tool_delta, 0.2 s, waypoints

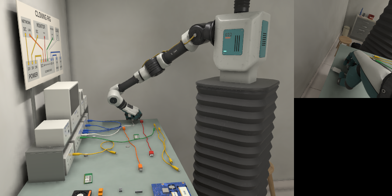R -87 459 1469, 5 92 38, 100 -6 1, 13, tips 17 27 107, 17 67 108, 7 44 73, -10 41 63, -22 39 57. Base. Camera 470, 0 21 98, 100 0 0

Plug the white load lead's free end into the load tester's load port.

R501499500500500501499t500499501i500500500m500500502r500499503l500500502 B500500500
